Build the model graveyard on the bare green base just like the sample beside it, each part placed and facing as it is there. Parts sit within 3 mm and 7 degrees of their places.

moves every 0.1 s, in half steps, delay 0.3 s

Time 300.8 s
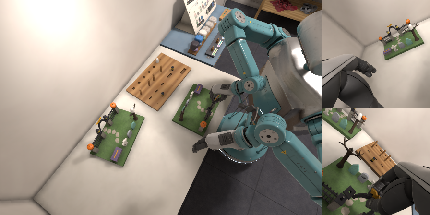C562 R568691360500600501414499551000t516536624i521553625m504550625e576623415 L543654291500600500600500508096t515512623i521394624m504394625e618627244

R500500500500498498500
R498502500500490498500
R498502500500482498500
R498502502500478498500
R498504500498478498500
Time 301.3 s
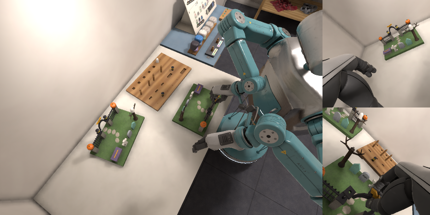C562 R568691360501600500412501547000t516536624i521553625m504550625e576623416 L543654291500600500600500508096t515512623i521394624m504394625e618627244

R498506500
R498510500500496498500
R500512500
R500512500
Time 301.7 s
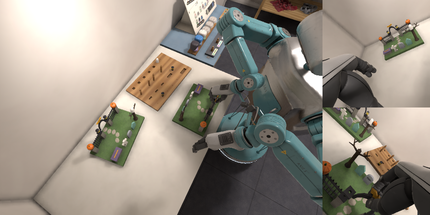C562 R567692360502600500407502536000t516536624i521553625m504550625e575624419 L543653291500600500600500508096t515512623i521394624m504394625e618627244

R500510500i499497499m501495497
R500510500
R500512500
R500512500
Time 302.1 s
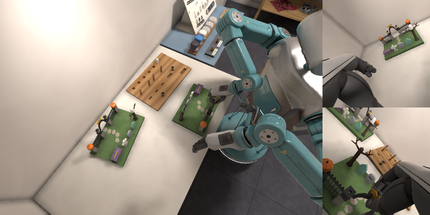C562 R567694360503600500407503536000t516536624i521553625m504550625e575625419 L543654291500600500600500508096t515512623i521394624m504394625e618627244

R500512500
R500510500
R500506500
hold
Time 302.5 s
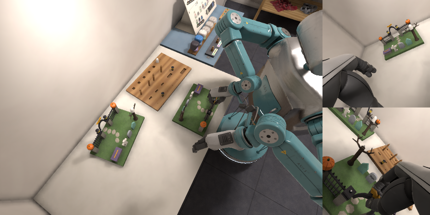C562 R567697360503600500407503536001t516536624i520554625m505550625e574627419 L543654291500600500600500508096t515512623i521394624m504394625e618627244

hold
Rt499504499i500498500m500497499
R500498500t499500500i500499500m500499500
Rt500499500i500501500m500501500
R500498500t500499500i500502500m500502500
R500496500t500498500i500503500m500503500
